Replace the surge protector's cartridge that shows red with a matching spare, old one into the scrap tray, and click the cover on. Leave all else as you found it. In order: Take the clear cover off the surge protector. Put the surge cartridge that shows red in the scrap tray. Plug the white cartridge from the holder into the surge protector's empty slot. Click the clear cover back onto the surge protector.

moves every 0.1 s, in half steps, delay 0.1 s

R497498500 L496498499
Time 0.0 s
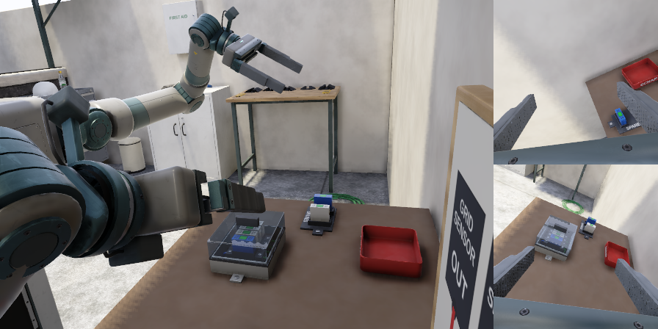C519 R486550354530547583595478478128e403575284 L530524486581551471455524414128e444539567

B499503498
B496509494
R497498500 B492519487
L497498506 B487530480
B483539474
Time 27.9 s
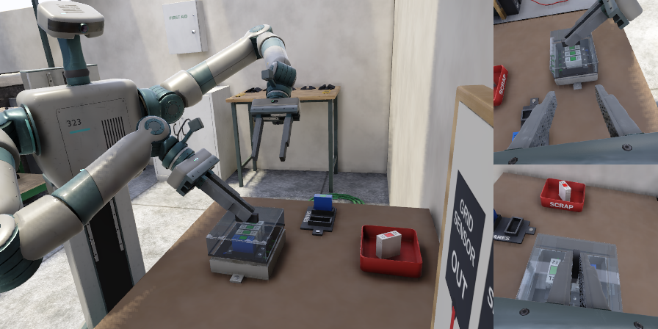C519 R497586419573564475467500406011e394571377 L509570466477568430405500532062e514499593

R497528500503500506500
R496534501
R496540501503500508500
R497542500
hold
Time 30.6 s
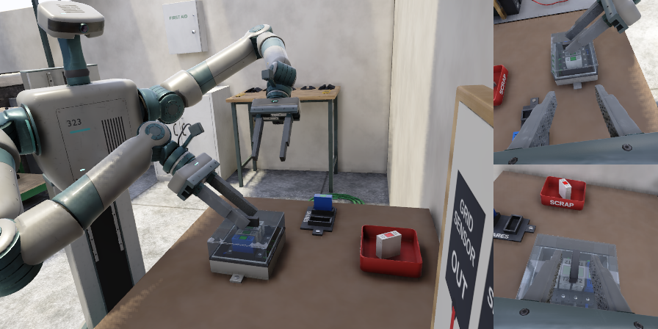C519 R497588419573563475467500406044e394573377 L509570466477568430405500532062e514499593

R493438487
R483420469
R467418437
R452422409 L497498500
R442434388
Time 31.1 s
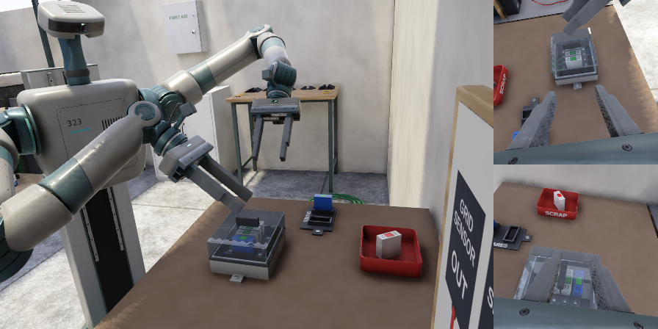C519 R493573411573563475467500406044e390564372 L509570466477568430405500532062e514499593

R439442379
R446452395
R458462417
R474476449
R485486475
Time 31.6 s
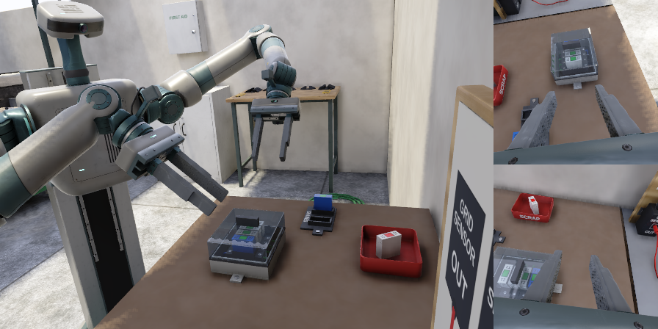C519 R483564391573563475467500405044e373559364 L509570466477568430405500532062e514499593

hold
hold
hold
hold
hold
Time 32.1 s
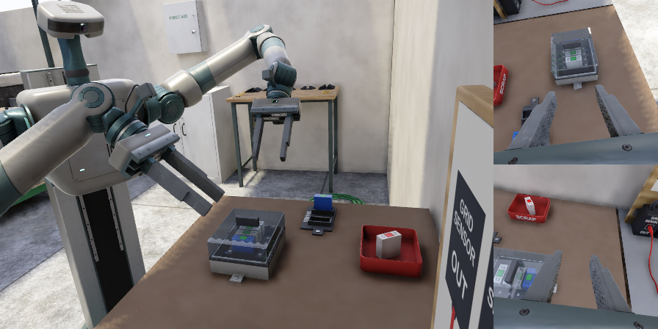C519 R483564390573563475467500405044e372559363 L509570466477568430405500532062e514499593

hold
hold
hold
hold
hold
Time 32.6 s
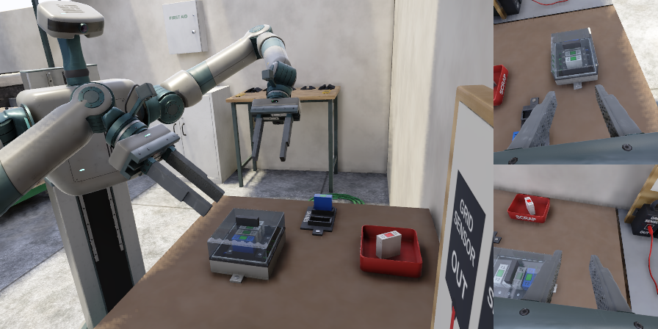C519 R483564390573563475467500406044e372559363 L509570466477568430405500532062e514499593

done
